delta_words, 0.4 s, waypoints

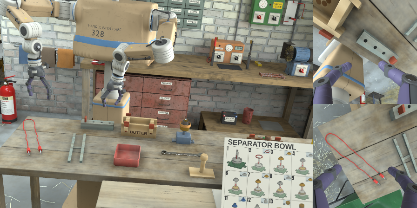R -506 612 1481, 10 100 -1, 90 -9 -42, 93, tips 0 -55 146, 0 55 146. L -178 673 1592, -19 97 15, -76 -5 -65, 54, tips 0 36 146, 0 -35 147. Base. Camera 812, 3 38 92, 100 -9 0

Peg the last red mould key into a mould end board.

R right 0 open 1t500499500i500500500 L left 95 down 14 near 14 tipaway 4 ccw 36 tipleft 6 open 1t500500500i500500500 B500500500
